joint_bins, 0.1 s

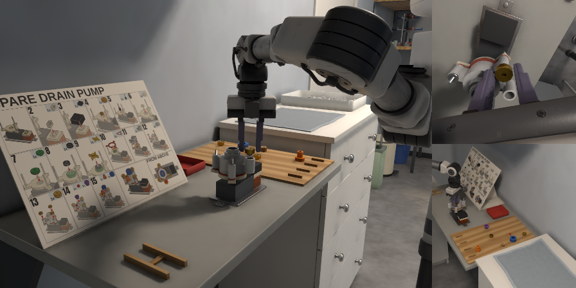R joints -69 112 76 131 64 86 -167, 580 -14 124, 0 0 -100, -97 -23 0, 28. Torso joints 613. Base. Camera 419 858 363, 26 -93 -26, -96 -27 1

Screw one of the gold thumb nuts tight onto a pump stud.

128 128 128 128 128 128 128 33 128 128 128 128
